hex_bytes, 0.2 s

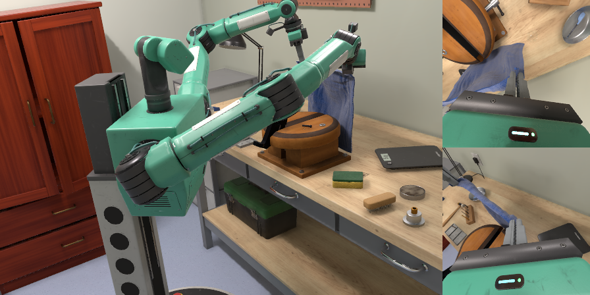R 399 387 1536, 26 59 77, 95 0 -32, 3. L 278 386 1787, 21 98 2, 18 -6 98, 4. Camera 1536, -4 38 93, 99 11 0

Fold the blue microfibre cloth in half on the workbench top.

800800800800800800F9C800800800800800800F7B
